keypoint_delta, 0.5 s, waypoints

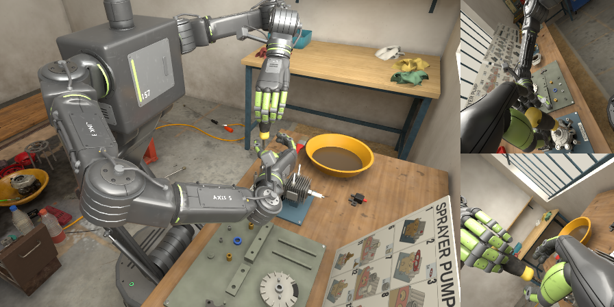R 94 441 643, -32 0 95, 95 1 32, 48, tips 15 15 124, 24 79 125, 7 79 126, -10 40 66, -21 39 60. L 82 373 676, 0 100 0, 30 0 95, 46, tips 15 -16 124, 21 -77 125, 4 -78 125, -13 -77 121, -28 -80 110. Base. Camera 1476, -1 60 80, 100 2 0

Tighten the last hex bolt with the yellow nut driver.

R493498534504500501495500498t500500500i500500500m500500500r500500499l500500500 L499500502501500503498500494t500500500i500500500m500500500r500500500l500500500 B500500500
